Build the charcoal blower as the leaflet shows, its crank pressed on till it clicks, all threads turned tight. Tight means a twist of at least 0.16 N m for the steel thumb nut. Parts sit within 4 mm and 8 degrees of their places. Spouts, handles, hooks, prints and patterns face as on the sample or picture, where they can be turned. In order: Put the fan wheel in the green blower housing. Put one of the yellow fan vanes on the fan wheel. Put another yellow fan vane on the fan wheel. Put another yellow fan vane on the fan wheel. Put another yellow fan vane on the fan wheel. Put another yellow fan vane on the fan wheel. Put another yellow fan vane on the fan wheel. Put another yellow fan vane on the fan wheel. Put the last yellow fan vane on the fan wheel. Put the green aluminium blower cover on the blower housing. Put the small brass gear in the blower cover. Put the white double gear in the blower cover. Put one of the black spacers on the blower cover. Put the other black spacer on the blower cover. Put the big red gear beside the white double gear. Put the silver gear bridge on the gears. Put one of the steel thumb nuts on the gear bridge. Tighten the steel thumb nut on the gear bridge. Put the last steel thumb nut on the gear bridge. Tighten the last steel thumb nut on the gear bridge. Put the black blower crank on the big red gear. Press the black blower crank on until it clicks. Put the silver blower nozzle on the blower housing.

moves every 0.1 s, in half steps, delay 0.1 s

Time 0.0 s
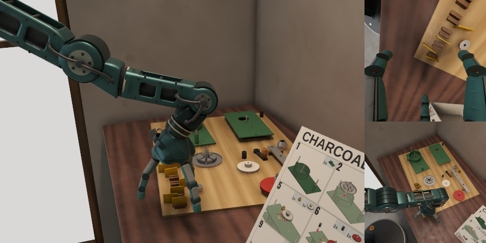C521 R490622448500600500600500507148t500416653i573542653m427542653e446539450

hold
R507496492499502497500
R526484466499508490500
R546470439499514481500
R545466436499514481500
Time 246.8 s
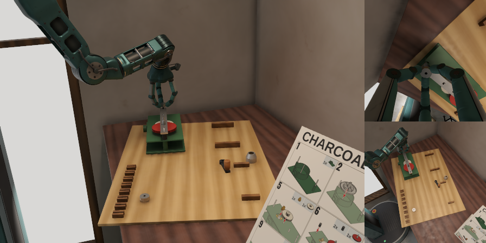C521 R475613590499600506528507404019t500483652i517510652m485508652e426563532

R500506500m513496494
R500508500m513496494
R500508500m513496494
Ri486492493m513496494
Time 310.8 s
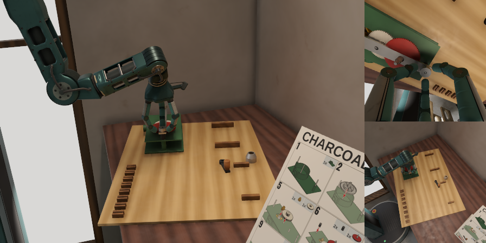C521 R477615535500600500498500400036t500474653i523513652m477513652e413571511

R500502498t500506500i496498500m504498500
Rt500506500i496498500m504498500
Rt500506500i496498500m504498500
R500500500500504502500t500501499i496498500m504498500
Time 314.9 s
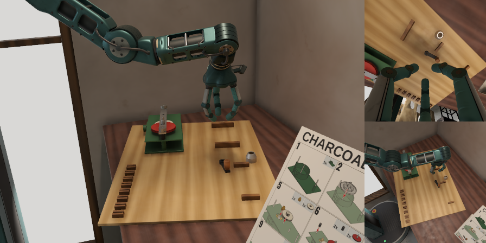C521 R523598511500600501514501401033t500475652i521512652m478513652e461539501

R502500498
hold
hold
R500504500
R500514500e502510498
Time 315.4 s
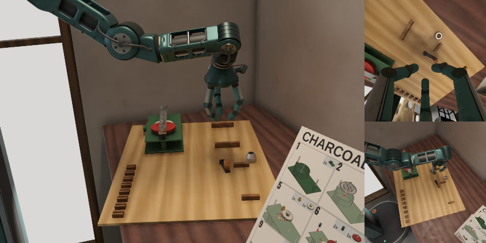C521 R524598511500600500515500401033t500475652i521512652m478513652e461539501

R500528500e502526498
R500542500e500538500
R500550500e502540500
R500546500e502538500
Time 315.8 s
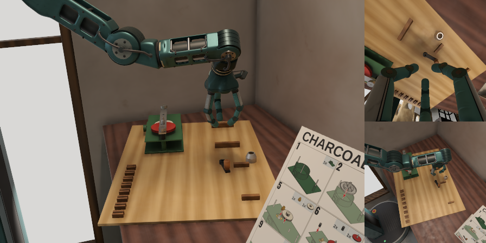C521 R524605511500600500515500401033t500475652i521512652m478513652e461546501

R500540500e502538500
R500534500e500538500
R500536500e500538500
R500536500e500538500
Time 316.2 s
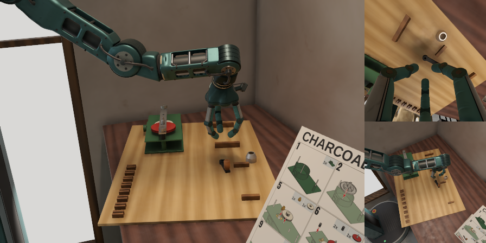C521 R524613511500600500515500401033t500475652i521512652m478513652e461554501

R500536500e502538500
R500538500e502538500
R500538500e500538500
R500536500e500538500
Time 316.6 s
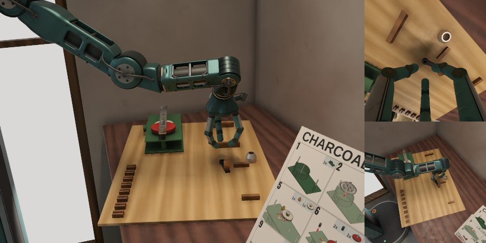C521 R524622511500600500515500401033t500475652i521512652m478513652e461562501

R500534500e500538500
R500526500e500538500
Re500526500
hold
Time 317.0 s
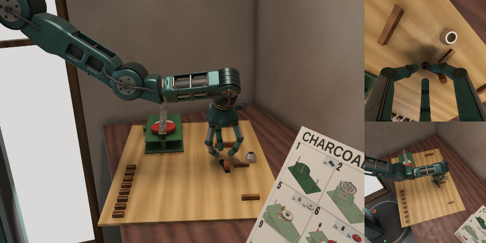C521 R524628511500600500515500401033t500475652i521512652m478513652e461569501

hold
hold
hold
R500508500
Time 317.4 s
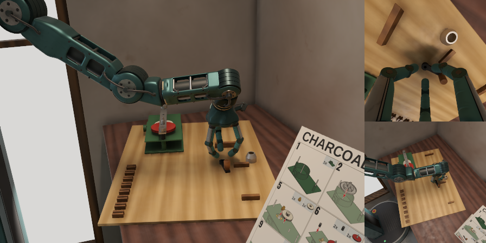C521 R524627511500600500515500401033t500475652i521512652m478513652e461569501

R498516500
R498524498502498500500
R498528498
R500524498500500500500
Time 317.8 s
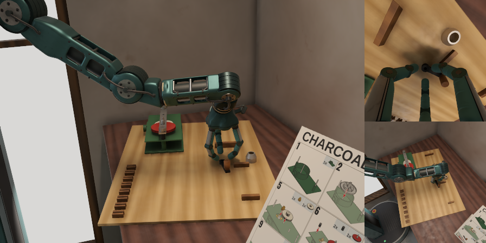C521 R524631510500600500516500401033t500475652i521512652m478513652e461568501

R500518500
R500510500
hold
hold
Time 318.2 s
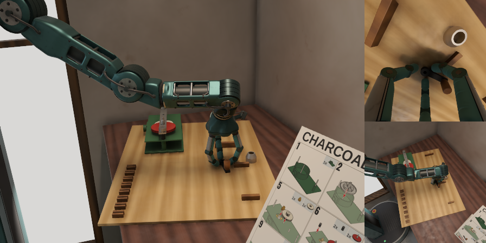C521 R524634510500600500516500401033t500475652i521512652m478513652e461568501

R500502500t500502500i498499500m502499500
Rt500504500i496498500m504498500
R500504502t500504500
Rt500504500i496498500m504498500
Rt500504500i496498500m504498500
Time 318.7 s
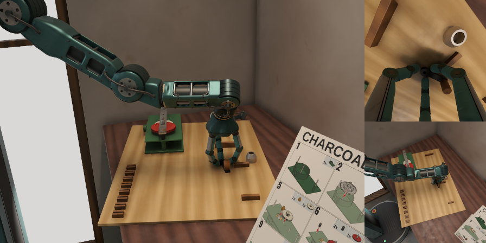C521 R524634510500600500516500401026t500479652i518511652m481511652e462568501

Rt500504500i496498500
Rt500504500i496498500m504498500
Rt500504500i496498500m504498500
Rt500502500i496498500m504498500
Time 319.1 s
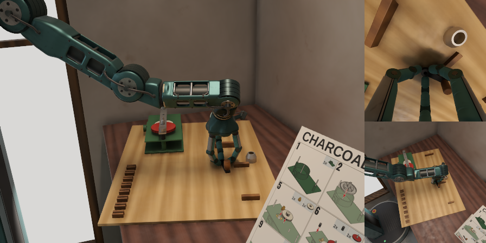C521 R524634510500600500516500401017t500483653i515508653m485509653e462568501

Rt500504498i494497497m505497497
R500504500t500512494i485491491m515491491
R500496500t500519489i476486483m524486483e500490500
R500480500t500520489i475486483m525486483e500476500
R500462500i476486483e500462500
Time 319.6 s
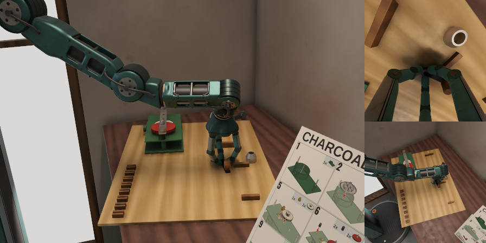C521 R524634510500600500516500401013t500485651i513507652m486508652e462566501

R498448500t500518490m525486483e498458500
R498442500t500511493e498458500
R500450500e500456500
R500456500e500456500
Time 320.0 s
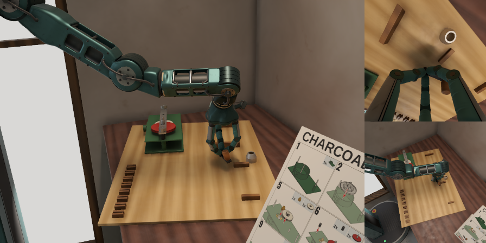C521 R524624510500600500516500401006t500492648i510506651m487507652e461559501

R500456500e500454500
R500454500e500454500
R500456500e502454500
R500466500e502452500
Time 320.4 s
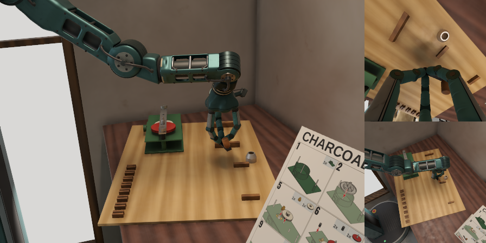C521 R524615510500600500516500401006t500492648i510506651m487507652e461550501

R500482500e502466500
Re502486500
hold
hold
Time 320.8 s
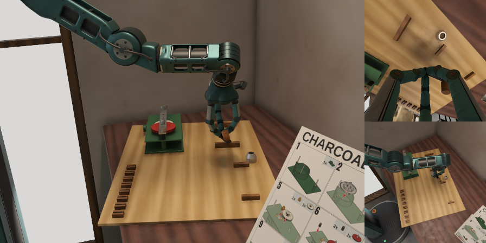C521 R524610510500600500516500401006t500492648i510506651m487507652e462543501

hold
R493498507
R485496514500502500500
R473494523500504500500
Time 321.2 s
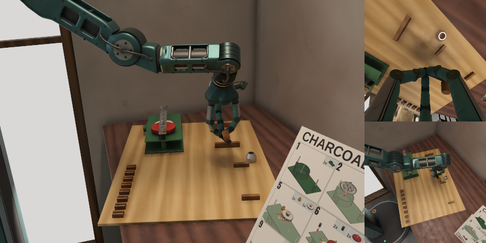C521 R523610511500600500515500401006t500492648i510506651m487507652e460546502

R464492532500506500500
R449490543500506500500
R437488553500508500500
R425486561500508500500
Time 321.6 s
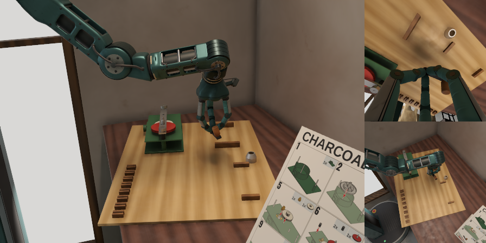C521 R514608518500600500511500401006t500492648i510506651m487507652e449558506

R420484569500508500500
R418482570500508502500
R420484569500506502500
R422486567502504500500
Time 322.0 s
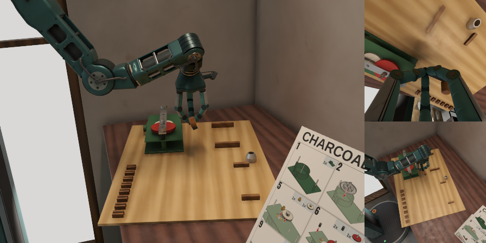C521 R497605533500600500505500400006t500492648i510506651m487507652e434568512

R425488563502504500500
R432492557
R444496549
R459500537
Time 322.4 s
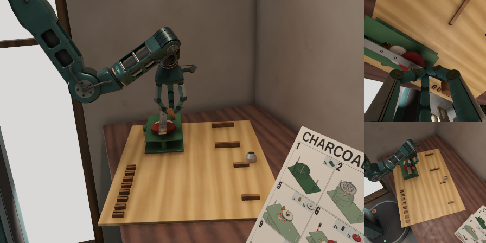C521 R482603545500600500503500400006t500492648i510506651m487507652e423573516

R471502527
R483506515
R493506507
hold
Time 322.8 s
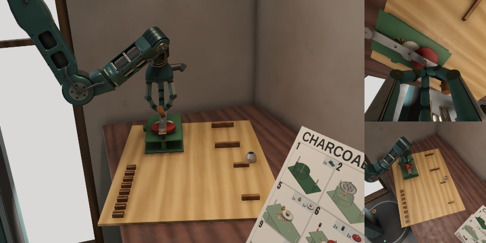C521 R477603550500600500503500400006t500492648i510506651m487507652e420574517

hold
hold
R500500498502502502500
R500500498503502505500
R498500498507500507500
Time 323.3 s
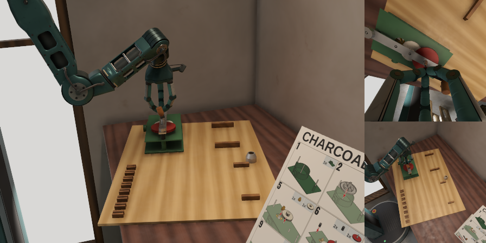C521 R477604550499600501502501400006t500492648i510506651m487507652e420574516

R498500498511498508500
R498500498511500508500
R498502498509500508500
R500502498507500507500
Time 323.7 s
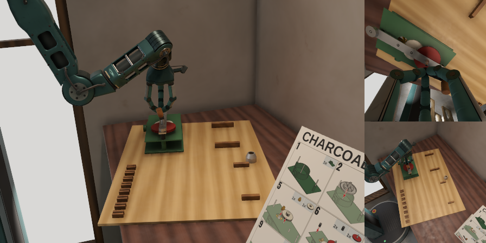C521 R476604550494600507503507400006t500492648i510506651m487507652e421573515

R500502498
hold
R498502500
hold
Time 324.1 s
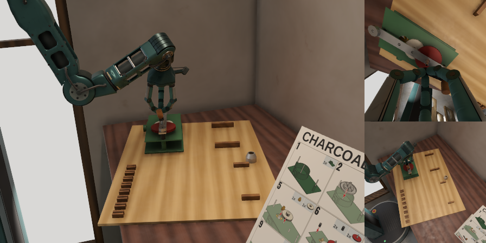C521 R476604550491599510502510401006t500492648i510506651m487507652e422573515

hold
R502498500500500502500
R502496500501500506500
R502496500500502510500
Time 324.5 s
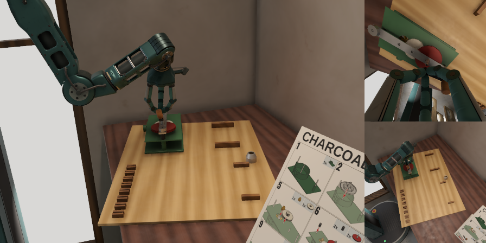C521 R476604550490599510502510401006t500492648i510506651m487507652e423573515

R502498500500502510500
R502500500500500508500
hold
hold
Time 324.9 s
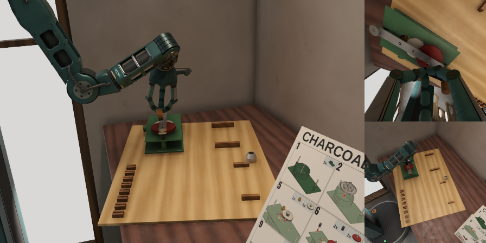C521 R476604550483598510501511401006t500492648i510506651m487507652e425572515

hold
R500502500500502500500
R500504500502502500500
R500508500502502498500
R500512500503502496500
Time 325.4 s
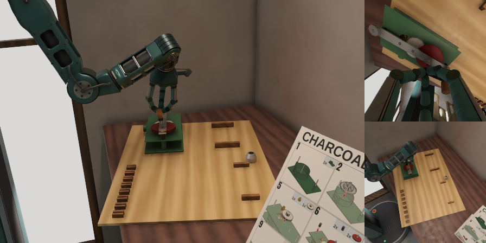C521 R476604550483598511500511401006t500492648i510506651m487507652e425572515

R500516500503502496500
R500516500503502496500
R500514500503502496500
R500512500
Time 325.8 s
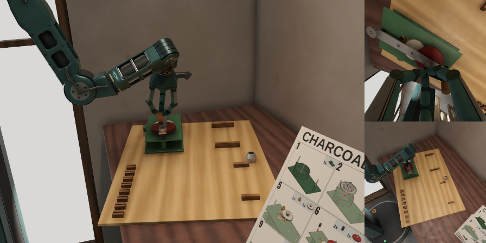C521 R476607550485598513499513401006t500492648i510506651m487507652e423573514

R500508500
R500510500
hold
R502510500
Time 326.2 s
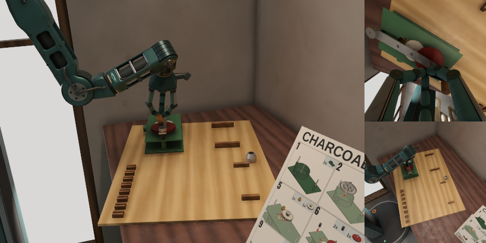C521 R476608550487598514499514401006t500492648i510506650m487507652e422573514

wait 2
R500508500
R500502500
R500496500
R502486500
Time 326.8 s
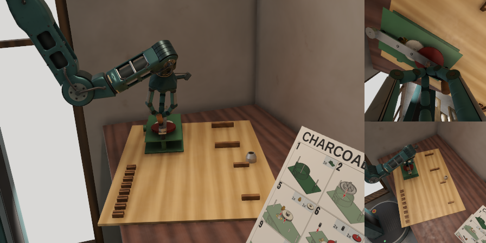C521 R476608550486598514499514401006t500492648i510506650m487507652e422573514

R500478500
R498476500
R498482500
R502490500
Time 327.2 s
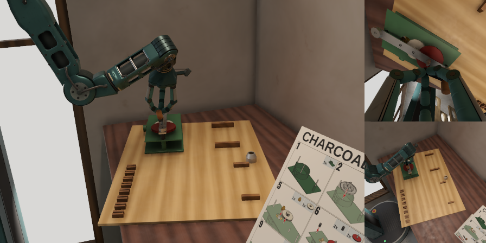C521 R476604550487598514499514401006t500492648i510506650m487507652e423573514

R502496500
hold
hold
R500502500
R500504500
